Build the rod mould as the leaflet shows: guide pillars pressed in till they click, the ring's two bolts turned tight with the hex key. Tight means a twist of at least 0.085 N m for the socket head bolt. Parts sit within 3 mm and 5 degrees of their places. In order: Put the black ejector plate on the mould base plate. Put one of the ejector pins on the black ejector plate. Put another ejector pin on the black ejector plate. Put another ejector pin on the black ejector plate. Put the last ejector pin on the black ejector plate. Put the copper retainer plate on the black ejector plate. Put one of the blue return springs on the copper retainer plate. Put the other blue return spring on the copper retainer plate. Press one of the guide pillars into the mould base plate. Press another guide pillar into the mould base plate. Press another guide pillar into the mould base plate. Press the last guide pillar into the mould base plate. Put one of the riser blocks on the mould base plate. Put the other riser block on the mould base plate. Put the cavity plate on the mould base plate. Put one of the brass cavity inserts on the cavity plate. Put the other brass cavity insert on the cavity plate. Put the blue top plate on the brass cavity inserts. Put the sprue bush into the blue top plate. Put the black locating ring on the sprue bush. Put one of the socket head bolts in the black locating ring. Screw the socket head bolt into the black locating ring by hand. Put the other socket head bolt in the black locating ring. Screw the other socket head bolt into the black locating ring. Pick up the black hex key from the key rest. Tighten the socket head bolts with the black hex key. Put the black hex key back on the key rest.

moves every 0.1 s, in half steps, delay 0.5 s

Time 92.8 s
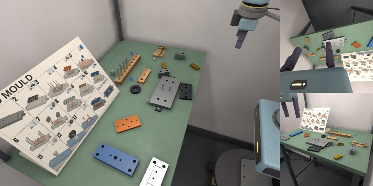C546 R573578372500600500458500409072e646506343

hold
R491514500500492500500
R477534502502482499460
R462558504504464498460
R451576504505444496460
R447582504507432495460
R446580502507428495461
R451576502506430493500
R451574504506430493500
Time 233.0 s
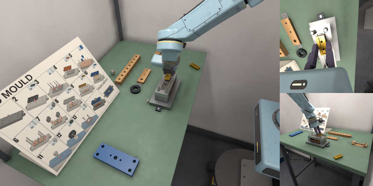C546 R526621395513594532591501459022e584528364

R500502500
R500506500
R500508500499502498500
R502508499
R500508500
R501508502
R501506502
R500504500
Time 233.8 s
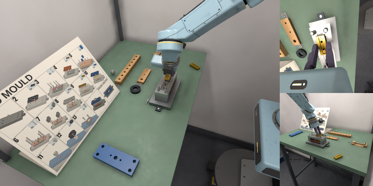C546 R526622395513594532591501459022e584528364

hold
R499502498
hold
R501504497
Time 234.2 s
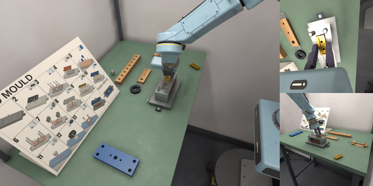C546 R526624396514594532591501458022e583529364

R502504499
hold
R500506500
R500508500
R500510500
R500512500
R500514500
R500500500
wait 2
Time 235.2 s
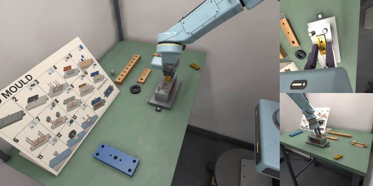C546 R526624396514594532591501458022e583529364

hold
hold
hold
hold
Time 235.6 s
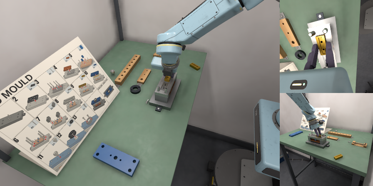C546 R526624396514594532591501458022e583529364

R498500501
R497502499
hold
R501500497
hold
R503500497
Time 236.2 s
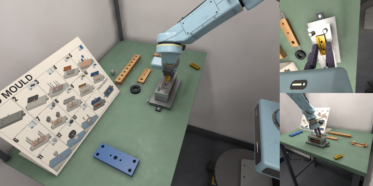C546 R526624396514594532591501458022e583529364

hold
R502500499
R501500502
R499500503
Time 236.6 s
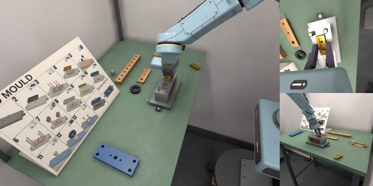C546 R526624396514594532591501458022e583529364

hold
R498500501
R497500499
R498500496
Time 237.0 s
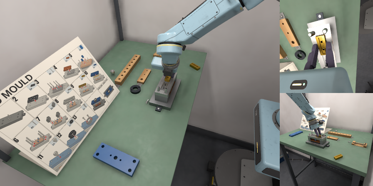C546 R526624396514594532591501458022e583529364

R500500496
R502500495
R503500497
R504500498
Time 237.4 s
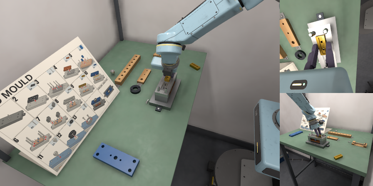C546 R526624396514594532591501458022e583529364

R503500501
R501500502
R499500503
R499502503
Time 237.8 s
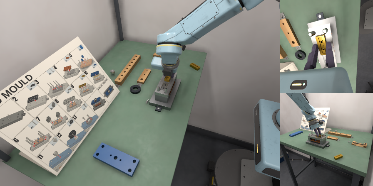C546 R526624396514594532591501458022e583529364

R498504501
R499506498
R499510498
hold
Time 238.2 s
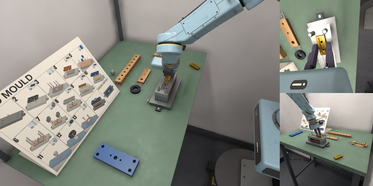C546 R526624396514594532591501458022e583529364

hold
R500496500
R500484500
R500482500
R500488500
hold
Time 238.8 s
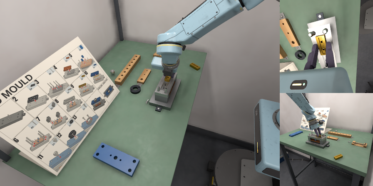C546 R526624396514594532591501458022e583529364

hold
hold
hold
hold
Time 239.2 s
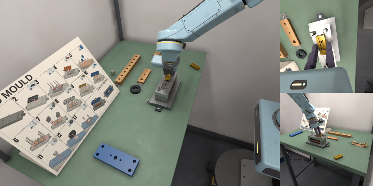C546 R526622396514594532591501458022e584528364

R500500500
R500502500502500499500
R500506500
R499508498503500501500
R500510500
R501508502
R501506502
R500502500
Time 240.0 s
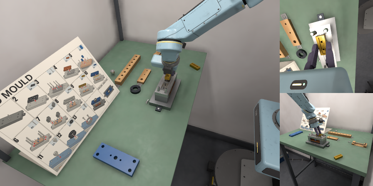C546 R526622396514594532591501458022e584528364

R499502498
R499502498
hold
R501502497
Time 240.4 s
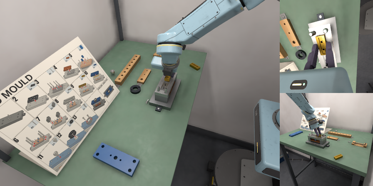C546 R526624396514593533591501458022e583529364

R502502499
hold
R501502502
R500504500
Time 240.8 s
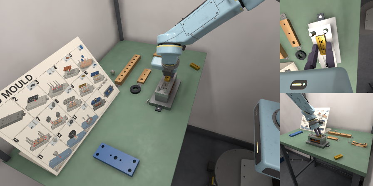C546 R526624396514593533591502458022e583529364

R500508500499500498500
R500510500
hold
hold
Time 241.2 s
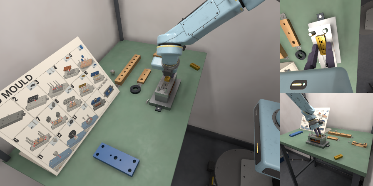C546 R526624396514593533591502458022e583529364

hold
R498504501
R498502501
hold
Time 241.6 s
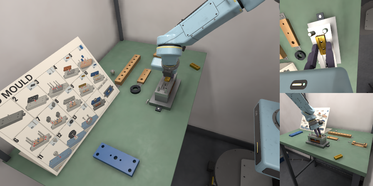C546 R526625396514593534591502458022e582529364

R500502500
hold
R502502499
hold
R503502501
R501502502
hold
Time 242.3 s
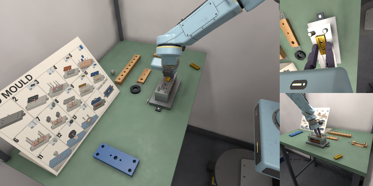C546 R526625396514593533591501458022e582529364

R499502503
R497502503
R496502502
R497502499
R499502498
R501502497
R504502498
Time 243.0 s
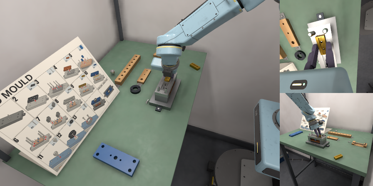C546 R526625396514593533591501458022e582529364

R504502500
R503502503
R502502504
R500502504
hold
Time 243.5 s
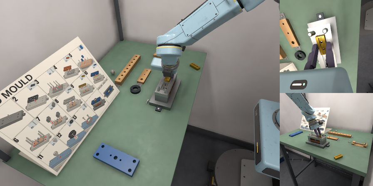C546 R526625396514593533591501458022e582529364

R499504503
R501506502
hold
hold
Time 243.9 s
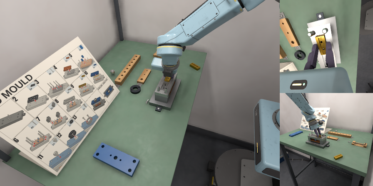C546 R526625395514593533591501459022e583529364

R500500500500500500500
hold
hold
hold
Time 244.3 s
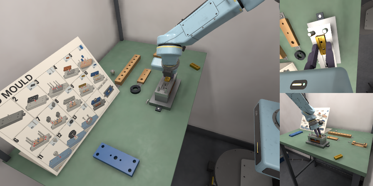C546 R526625396514593533591501458022e582529364

R500500500500500500510
R500500500500500500505
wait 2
R500498500
R500482500
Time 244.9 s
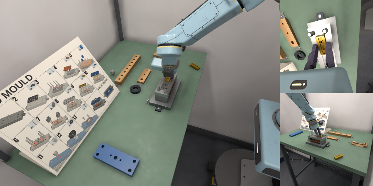C546 R526625396514593533591501458022e582529364

R503460503500502500504
R519454522498520505500
R537460549494546511500
R548476564491562515500
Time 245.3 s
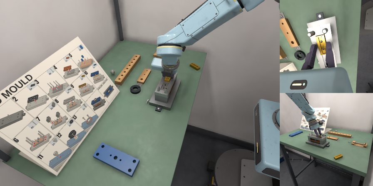C546 R526625395514593533591501458027e582529364

R548490564489572516500
R546498560489574514500
R545500559489576509500
R544500555492578506500
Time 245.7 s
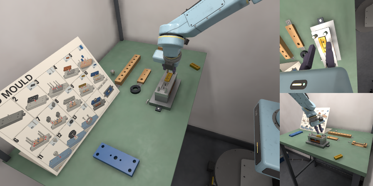C546 R529617399515594530585503448031e586526364

R541502554492576501500
R540504552491576500500
R543508553492578497500
R543518549492574492500
